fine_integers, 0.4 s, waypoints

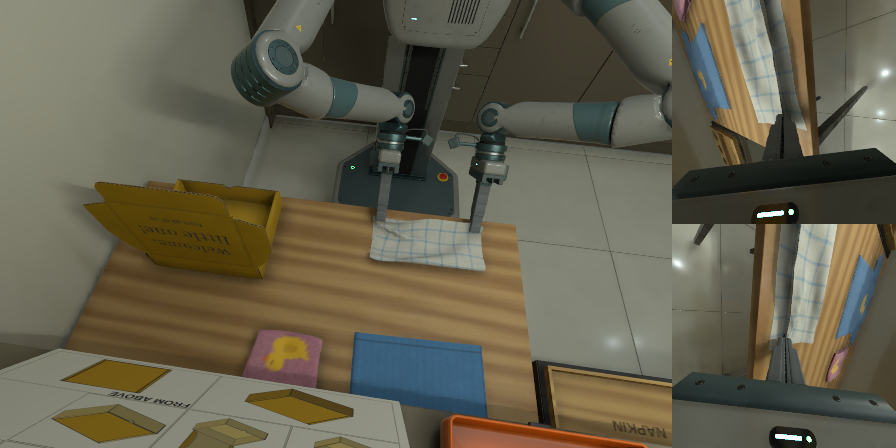R 518 -88 27, 67 0 -74, 74 0 67, 0. L 517 142 24, 67 0 -74, -74 1 -67, 2. Base. Camera 1050 -135 835, -52 -6 -85, -13 99 1
51753,-8836,2663,17910,17866,6923,30,51679,14202,2410,-17832,18033,-6906,179,0,0,0

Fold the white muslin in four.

50903,-8918,2167,17879,17828,6989,0,50942,14163,1978,-17728,17952,-6986,0,-14,1,1
